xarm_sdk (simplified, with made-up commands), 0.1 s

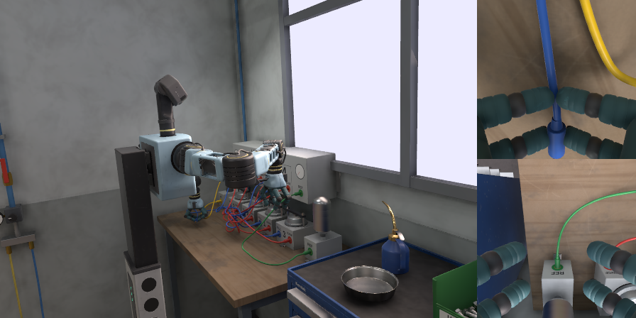R 345 -312 254, -2 0 -100, 0 100 0, 46, tips 19 -31 115, 19 31 115, -19 31 115, -19 -31 115. L 257 360 23, 1 1 -100, 88 -47 1, 0, tips 19 7 107, 19 -9 107, -19 -11 106, -19 12 107. Base. Camera -325 -1436 674, 42 89 -17, 90 -44 -7
right.set_servo_cartesian([345.3, -312.3, 253.8, -180.0, -1.3, 180.0])
right.set_gripper_position(348)
right.move_thumb(18.5, -30.8, 114.7)
right.move_index(18.6, 31.1, 114.9)
right.move_middle(-18.6, 30.7, 114.5)
right.move_ring(-18.6, -30.9, 115.1)
left.set_servo_cartesian([256.7, 360.4, 23.3, 179.6, -0.8, 61.9])
left.set_gripper_position(1)
left.move_thumb(18.5, 7.2, 107.3)
left.move_index(18.6, -9.2, 107.3)
left.move_middle(-18.6, -11.4, 106.3)
left.move_ring(-18.6, 11.9, 106.7)
base.move(0.0, 0.0, 0.0)

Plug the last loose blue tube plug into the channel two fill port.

right.set_servo_cartesian([344.6, -312.7, 253.9, -180.0, -1.3, 180.0])
right.set_gripper_position(345)
right.move_thumb(18.5, -31.0, 114.8)
right.move_index(18.6, 30.8, 114.5)
right.move_middle(-18.6, 31.5, 114.6)
right.move_ring(-18.6, -30.7, 114.7)
left.set_servo_cartesian([281.4, 345.7, 98.9, 179.7, -0.8, 78.9])
left.set_gripper_position(0)
left.move_thumb(18.6, -9.0, 90.6)
left.move_index(18.6, 14.5, 80.6)
left.move_middle(-18.6, 10.4, 83.5)
left.move_ring(-18.6, -10.7, 82.0)
base.move(-0.1, 0.0, 0.0)
